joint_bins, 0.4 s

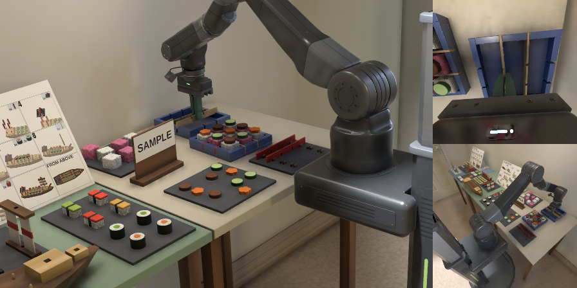R joints 5 67 52 0 61 -91, 719 -123 43, 0 0 -100, 100 -7 0, 3. Torso joints 491. Base. Camera -763 1358 800, 64 -67 -38, -74 -67 -6

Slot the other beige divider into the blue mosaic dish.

128 132 128 128 124 128 0 128 128 128 128
